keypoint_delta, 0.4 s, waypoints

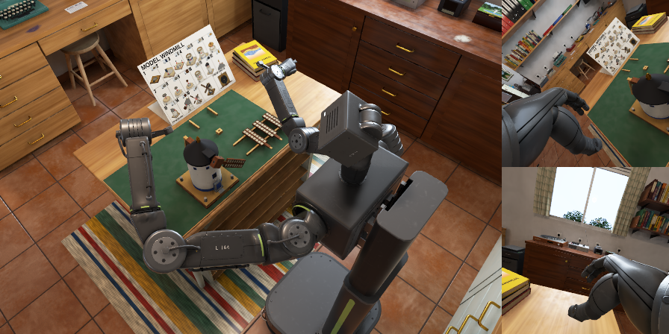R 112 1011 1296, -1 78 62, 78 -39 50, 50, tips 13 8 105, 20 71 105, 5 71 106, -8 34 55, -18 33 50. L -337 815 687, 1 100 0, 52 0 -86, 50, tips 12 -8 104, 20 -71 105, 5 -71 105, -8 -33 55, -18 -33 50. Base. Camera 1226, -3 80 60, 100 3 0

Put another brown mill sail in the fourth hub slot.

R469571487500528411501553437t500500500i499501500m500500500r500500500l499500500 L500500500502500496498500504t500500500i500500500m500500500r500500500l500500500 B500500500
